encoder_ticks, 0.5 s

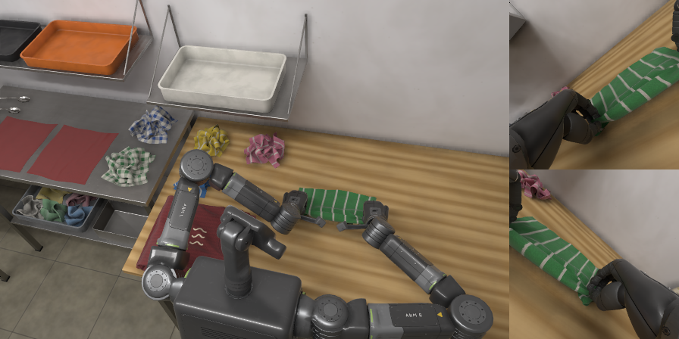R joints 97 79 -86 131 45 -57 59, 508 -287 30, 22 2 -97, 97 10 23, 0, tips 16 48 121, 22 55 125, 3 55 125, -12 51 121, -28 53 109. L joints 126 3 -113 112 55 -80 119, 500 -65 30, 22 0 -97, -97 0 -22, 0, tips 17 -43 122, 22 -57 125, 4 -58 124, -12 -54 122, -27 -56 110. Torso joints 133. Base. Camera -302 -254 1293, 58 24 -78, 27 -96 -10
3146,2947,1071,3539,2564,1402,2724,0,16,48,121,22,55,125,3,55,125,-12,51,121,-28,53,109,3487,2080,758,3323,2670,1137,3399,0,17,-43,122,22,-57,125,4,-58,124,-12,-54,122,-27,-56,110,133,0,0,2048

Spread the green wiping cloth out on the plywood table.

3130,2961,1066,3555,2534,1417,2743,0,17,58,116,21,46,121,4,51,123,-12,51,121,-28,53,109,3481,2071,752,3338,2656,1121,3420,0,17,-55,116,20,-47,121,4,-54,123,-12,-54,122,-27,-56,110,133,0,0,2048
